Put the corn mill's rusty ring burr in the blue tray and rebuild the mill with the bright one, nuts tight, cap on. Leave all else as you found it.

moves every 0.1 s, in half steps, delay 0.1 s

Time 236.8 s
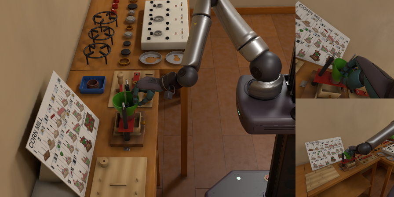C539 R477777591459591508415458531001t515537624i525553626m507553625r490543556l479539555e549697652

Rt500496500i500504500m500504500l500501499
Rt500490500i500512499m500512499r500499502l500500501
Rt500477499i500523499m500523499r500496504
Rt500483500i499520499m500520500r500499505
Rt500490500i499512500m499512500r500499503l500500502
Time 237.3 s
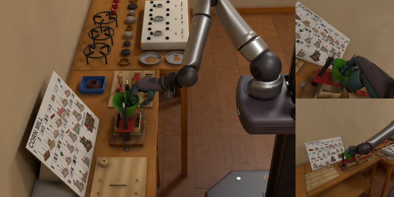C539 R477777591459591508415458531035t515520624i525571625m507571625r490541559l478539556e549697652

Rr500501504
hold
Rt500501500r500501503l501500502
Rr500500502
R504490500
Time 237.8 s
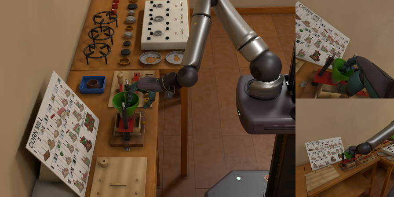C539 R477777591459591508415458531047t515516624i524578625m506578625r490542564l479539559e549697652

R506470500r500499501
R508452502500500496500
R508442502500500490500r500499501
R508438504497502480500e552460502
R506434502493502468500e554464502
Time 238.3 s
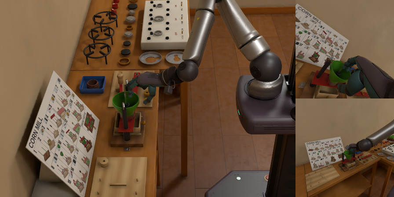C539 R478769591463592508413462532047t515516624i524578625m506578625r490540566l479539560e555692652

R504432502491502458500e550470504
R504430504488502452500e542478505
R503432520488498454500e537492515
R500438546488494456500e537510533
R495452580493490466500e544526549
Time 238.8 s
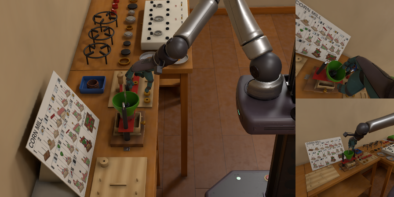C539 R479757593491600502406490534047t515516624i524578625m506578625r490540566l479539560e564688654

R490472610495488478500e554540562
R484486631498486490500e562548568
R483496641500484496500e564554568
R481500645500484500500e562558564
R481502645500484502500e558562558
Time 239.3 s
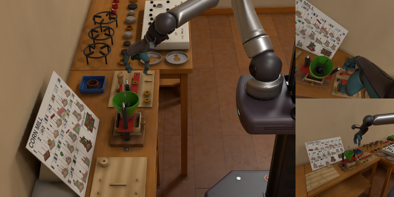C539 R477753617500600500403500525047t515516624i524578625m506578625r490540566l479539560e575697666

R481508645500484502500e552566554
R483514645502484502500e544568549
R483526641502484500500e535568543
R483542637502486500500e527572539
R484562627500486500500e521576535
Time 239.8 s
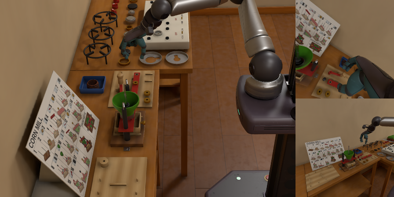C539 R473757644500600500401500515047t515516624i524578625m506578625r490540566l479539560e583710676

R486582613500488502500e517582533
R489604594500490500500e509578528
R493618574502492502500e505580524
R494630552502494500500e503576520
R497636534e499576516
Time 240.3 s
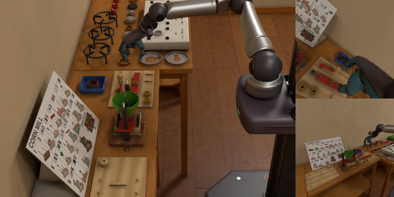C539 R470776663500600500400500508047t515516624i524578625m506578625r490540566l479539560e585725681

R499634518e496568512
R500624508e494560508
R502604500e496552506
R502580498
R502554498
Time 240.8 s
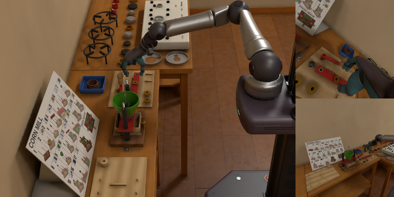C539 R470799665500600500400500507047t515516624i524578625m506578625r490540566l479539560e584737683

R502530498
hold
hold
hold
hold
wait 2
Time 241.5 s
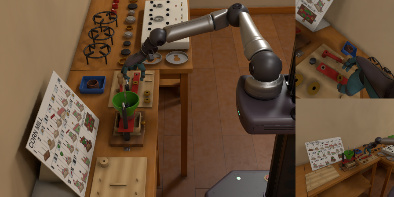C539 R470804665500600500400500507047t515516624i524578625m506578625r490540566l479539560e583739683

R502498496
hold
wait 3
R502514496t500505500i500495500m500496500
R504530496500502502500
R504542496t500505500i500495500m500496500
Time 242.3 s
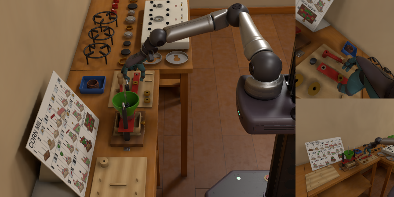C539 R470805665500600500400500507040t515519624i524574625m506575625r490540566l479539560e583739683

R504540496500504500500t500504500i500495500m500496500
R502528498t500504500i500495500m500496500
Rt500504500i500495500m500496500
Rt500504500i500495500m500496500
Rt500504500i500495500m500496500
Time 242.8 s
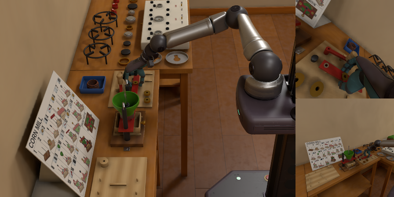C539 R470811665500600500400500509028t516525624i524567625m506569625r490540566l479539560e582741683

Rt499499500i500495500m500496501
Ri500499500m500496501
Rm500495500
Rm500497500
Rt501509498i499495498m500497498l500500499
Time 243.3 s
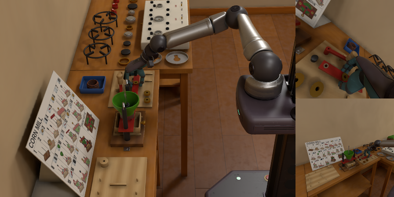C539 R470811665500600500400500509026t515523625i524565626m506564626r490540566l479539560e582741683

Rt501517496i499491498m500494497r500500497l500500497
Rt502521494i499489497m500492496
Rt502520495r500500497l501500497
Rm499492497r500500497l501501498
Rl501501498
Rr500500498l501499501
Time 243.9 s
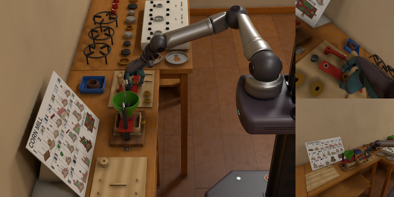C539 R470811665500600500400500509023t515526624i524563625m506564625r491540561l479540555e582741683

Rl501498501
hold
Rl501499501
Rl501499501
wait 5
R502478500e508500502
R502454500
R502424500
R502398498e510452498
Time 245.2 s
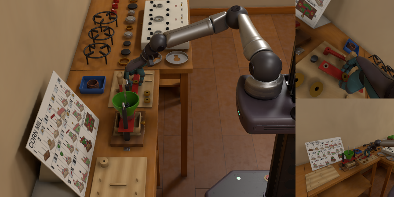C539 R470809665500600500400500509023t515526624i524563625m506564625r491540560l480537557e583741683

R502376498e512442496
R502358496e508434492
R502348490e504428488
R499346480500498500500e502428486
R497348464e493428482
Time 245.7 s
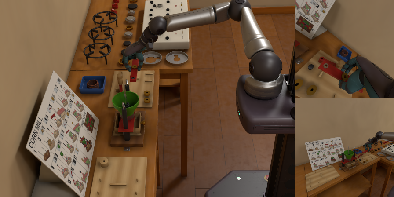C539 R470783664500600500400500509023t515526624i524563625m506564625r491540560l480537557e585727682

R494354446e487428478
R491368420e475426473
R491386398e467428469
R488410378500498500500e457434465
R485434362e449440462
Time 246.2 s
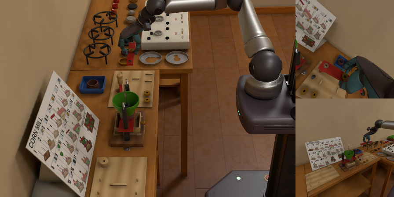C539 R468758652500600500400500509023t515526624i524563625m506564625r491540560l480537557e580713677

R483460352e441448460
R483478349e434454456
R483494347500498500500e428460454
R483502348e424466451
R483506356e424470449
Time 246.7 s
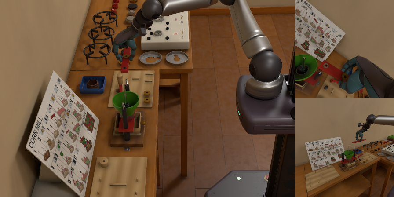C539 R464752624500600500400500507023t515526624i524563625m506564625r491540560l480537557e567704668

R486508370e430476450
R488506396e442482456
R493504422
R496502452
hold
